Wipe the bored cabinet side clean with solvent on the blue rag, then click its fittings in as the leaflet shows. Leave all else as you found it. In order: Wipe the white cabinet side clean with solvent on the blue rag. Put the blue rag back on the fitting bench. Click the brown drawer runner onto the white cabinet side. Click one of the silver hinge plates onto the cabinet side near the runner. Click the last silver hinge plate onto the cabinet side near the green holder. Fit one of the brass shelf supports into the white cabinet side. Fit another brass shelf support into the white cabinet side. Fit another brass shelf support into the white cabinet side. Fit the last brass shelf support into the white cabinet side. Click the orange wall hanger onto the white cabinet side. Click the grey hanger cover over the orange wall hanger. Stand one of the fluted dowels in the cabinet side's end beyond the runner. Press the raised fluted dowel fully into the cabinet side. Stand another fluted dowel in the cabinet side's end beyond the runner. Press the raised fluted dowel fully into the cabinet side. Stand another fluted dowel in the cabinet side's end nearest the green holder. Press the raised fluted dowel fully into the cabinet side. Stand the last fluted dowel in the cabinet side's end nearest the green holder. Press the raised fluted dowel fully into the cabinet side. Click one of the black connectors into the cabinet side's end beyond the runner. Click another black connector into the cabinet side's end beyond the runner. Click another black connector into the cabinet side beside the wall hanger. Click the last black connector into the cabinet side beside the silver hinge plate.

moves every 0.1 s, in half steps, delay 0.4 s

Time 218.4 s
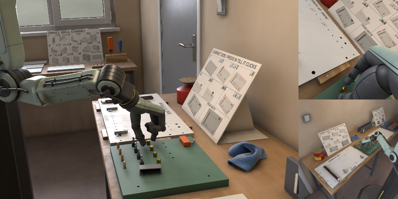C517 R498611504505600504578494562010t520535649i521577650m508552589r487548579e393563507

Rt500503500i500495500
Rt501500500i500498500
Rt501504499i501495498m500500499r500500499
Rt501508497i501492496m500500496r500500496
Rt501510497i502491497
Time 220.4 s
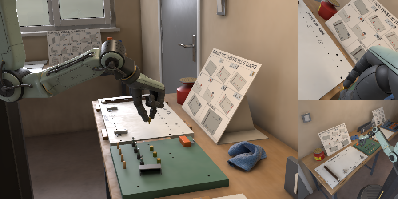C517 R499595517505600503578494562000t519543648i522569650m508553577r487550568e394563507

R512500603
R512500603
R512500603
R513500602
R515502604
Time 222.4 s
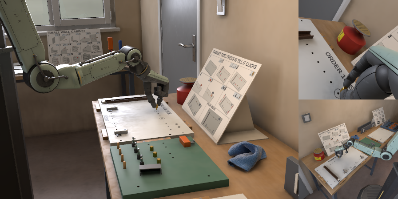C517 R507609592505600504578494562000t519543648i522569650m508554575r486552567e411560521

R500504500
hold
hold
R500504500t501505499i500496499
R500508500t500499500i500499500
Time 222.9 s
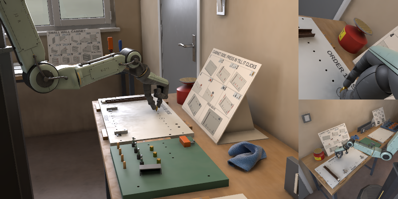C517 R506611593505600504578494562000t519543648i522569650m508554575r486552567e411560521

R500508500i500501500
hold
R500502500t500500499i500501500
Rt500499500i500501500
R500498500t500495500i499505500m500500501r500500501
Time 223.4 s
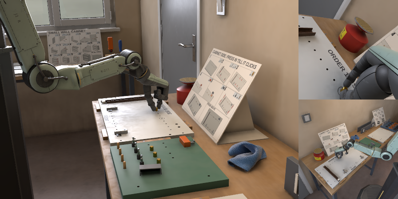C517 R506612593505600504578494562001t519542649i521570650m508554575r486552567e411560521

R500492500t500494501i499506500m500500502r500498505
R500474500t500496500m500499508r501497508
R501454494t501498500m500499505r501497508
R498438472m499499509r500499506
R496436447r500500504
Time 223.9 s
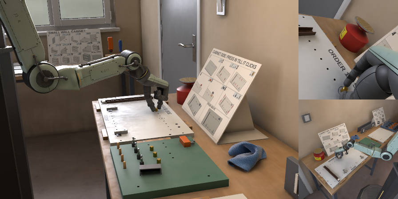C517 R506612593505600504578494562006t519538648i521573650m509554576r486551568e411560521

R493458422m500500506
R494484405r500500502
R494498398m500500502
R494500398
R492502399
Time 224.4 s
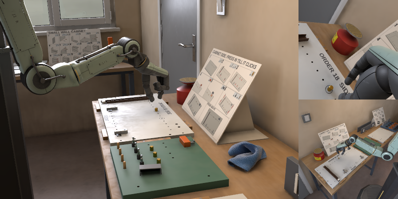C517 R506598585506600504578493562010t519536648i521577650m508552587r487548578e409560518

R492502399
R493502396
R494502398
R494502398
R494502398
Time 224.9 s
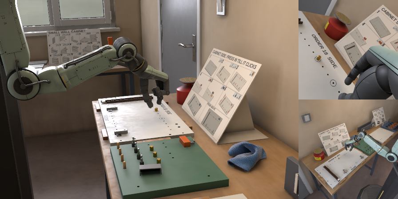C517 R504597557505600505578493562010t520535648i521577650m508552589r486548580e400562510

R494502398
R494502398
R494502398
R494500398
R494500398
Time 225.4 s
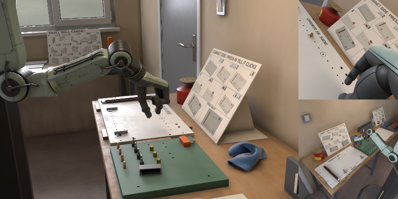C517 R503597528506600505578493562010t520535648i521577650m508552589r486548580e396563508

R493504404
R495514428
R498520458
R499514484
R499504496
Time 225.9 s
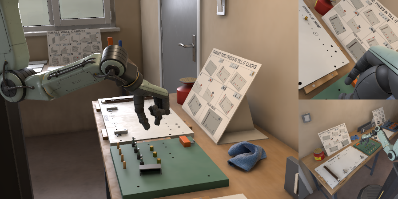C517 R501597500506600505578493562010t520535648i521577650m508552589r486548580e399562505

R500502500
hold
R500504500
R497522499
R496540501
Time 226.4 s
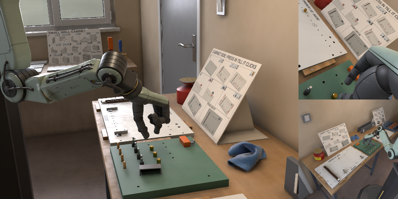C517 R501600492505600504578493562010t520535648i521577650m508552589r486548580e401562503

R498546501
R498544501
R498526501
R500508500
hold
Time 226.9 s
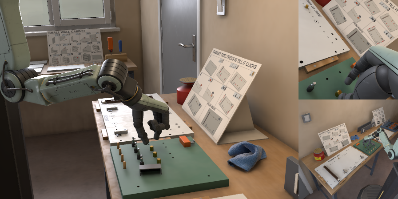C517 R500606492505600504578494562010t520535648i521577650m508552589r486548580e400562504

hold
R500500500t500501500i500498500
R500502500t500504500i501494500
hold
R500502500t500504500i501494500
Rt500504500i500494500
Ri500494500
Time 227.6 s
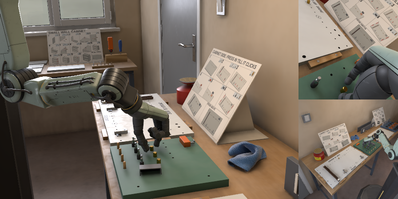C517 R500611492505600504578494562010t520536648i521577650m508552589r486548580e399562504

Rt500504500i500499499
Rt500502499i501495498r500500499
Rt500506498i501492497m500500497r500500497
Rt501509497i502488496m500500496r500500496
Rr500500496
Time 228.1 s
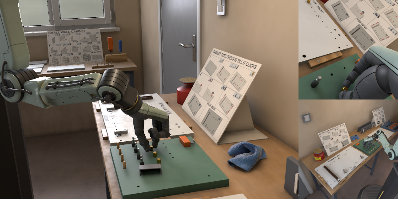C517 R500612492505600504578494562001t520541649i521569651m508552589r486548580e399562504

Rt501510497i502490497m500500496r500500497
R499498498m500500496r500500497
R500488500m500500496r500500497
R500476500m500500496r500501497
R500456500m500500496r500501497
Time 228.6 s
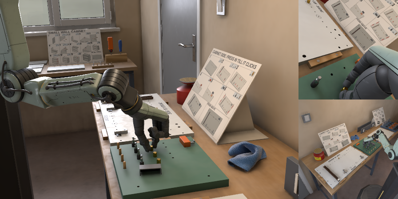C517 R500612492505600504578494562000t519541648i522567650m508552586r487548576e399562504

R499442506500502500500
R498440533501508502500t503509498m500501497r500501497
R494448562501514502500
R488468583500518500500
R486488594500520500500m500501499r500502499
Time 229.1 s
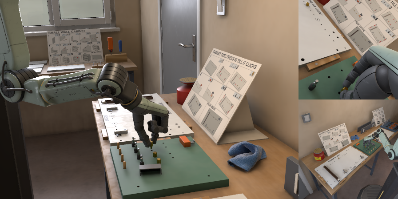C517 R500606492505600504578494562000t519542648i522567650m508552579r486549571e400562504

R484498598502518499500
R481500597502514499500
R479500594502512499500
R478500592502510499500
R477502591502508499500
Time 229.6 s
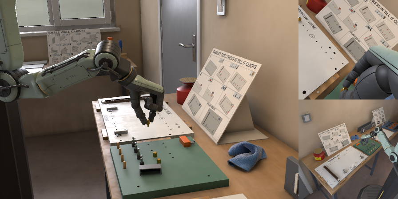C517 R498595510505600503586494551000t519542648i522567650m508554576r486551568e391563508

R477500591502506499500
R473500588502508499500
R471500582502510499500
R468500577502512499500
R464500572503516501500
